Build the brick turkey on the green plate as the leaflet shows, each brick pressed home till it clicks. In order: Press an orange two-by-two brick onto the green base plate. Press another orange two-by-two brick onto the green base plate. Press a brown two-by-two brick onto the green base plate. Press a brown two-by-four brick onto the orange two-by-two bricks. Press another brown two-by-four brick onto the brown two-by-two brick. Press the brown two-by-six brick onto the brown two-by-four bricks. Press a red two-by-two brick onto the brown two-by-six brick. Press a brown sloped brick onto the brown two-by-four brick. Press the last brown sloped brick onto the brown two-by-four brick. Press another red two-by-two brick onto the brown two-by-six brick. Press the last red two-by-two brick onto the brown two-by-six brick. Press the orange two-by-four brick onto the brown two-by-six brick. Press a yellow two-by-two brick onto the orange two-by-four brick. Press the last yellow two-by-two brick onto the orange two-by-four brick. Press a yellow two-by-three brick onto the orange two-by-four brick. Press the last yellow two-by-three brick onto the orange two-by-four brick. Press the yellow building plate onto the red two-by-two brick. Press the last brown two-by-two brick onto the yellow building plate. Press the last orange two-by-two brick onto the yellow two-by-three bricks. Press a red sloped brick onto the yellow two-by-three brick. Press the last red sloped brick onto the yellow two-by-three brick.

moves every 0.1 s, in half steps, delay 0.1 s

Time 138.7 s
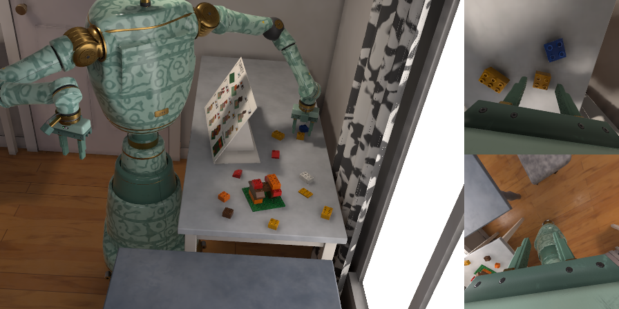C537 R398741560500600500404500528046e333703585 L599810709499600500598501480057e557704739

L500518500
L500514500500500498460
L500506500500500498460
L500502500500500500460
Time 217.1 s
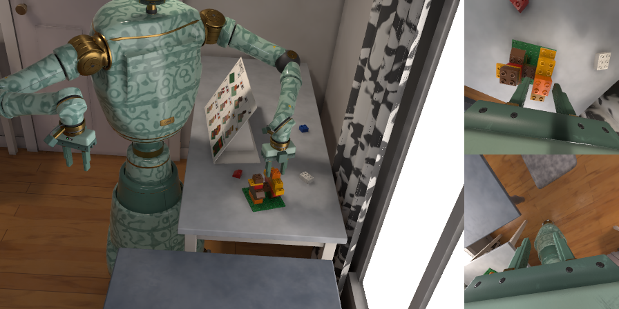C537 R405741547500600500404500528046e339703572 L561788610501600500596499529045e568710677

L500486502
L500476502500504500500
L503468509494526499500
L507464519487550496509
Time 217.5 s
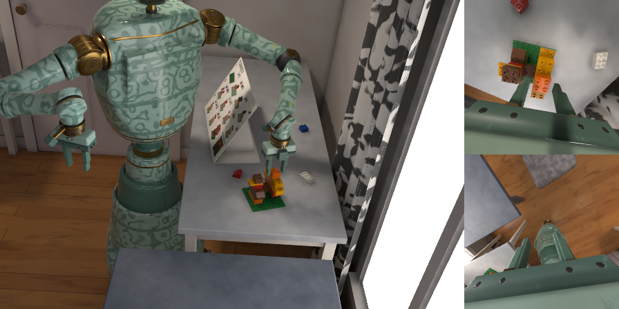C537 R405741547500600500404500528046e339703572 L561785610501600500596499528045e568708678

L508478534480564497500
L509494542480570499500
L506504546480572501500
L506510546479572504500
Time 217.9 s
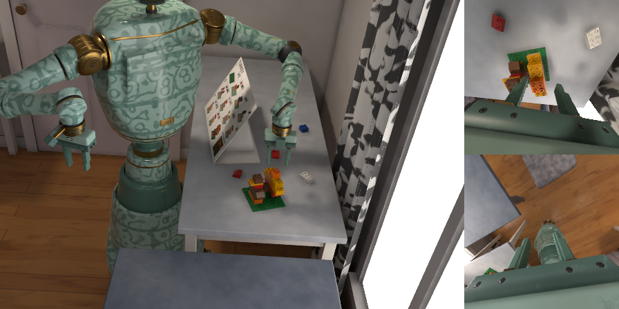C537 R405741547500600500404500528046e339703572 L563780617501599487598497483054e570707693

L504514547481572507500
L502514547482572509500
L496516548481572513500
L489518549483572515500e495496528
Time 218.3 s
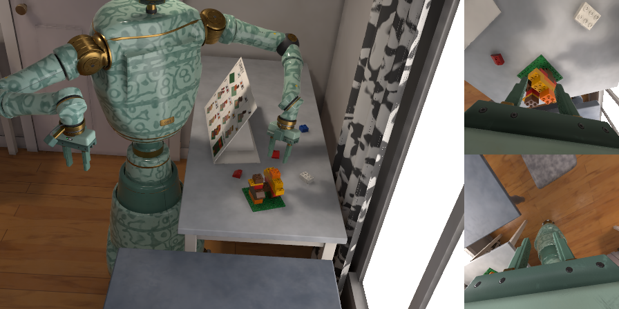C537 R405741547500600500404500528046e339703572 L563783628483595475570494429054e569706710

L480520545487572516500
L470520542489572516500
L458522533491572519500
L451520526494572521500
